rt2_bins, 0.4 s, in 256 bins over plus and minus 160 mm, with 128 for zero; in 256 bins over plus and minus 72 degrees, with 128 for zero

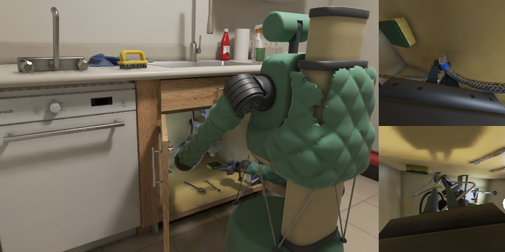R 638 -126 93, 91 18 -38, -29 92 -27, 20. L 905 -61 34, 25 -53 -81, 40 82 -42, 16. Base. Camera -742 990 906, 82 -50 -28, -52 -85 1

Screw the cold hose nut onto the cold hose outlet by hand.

0 128 128 128 128 128 128 209 128 128 128 173 107 125 195 128 128 128
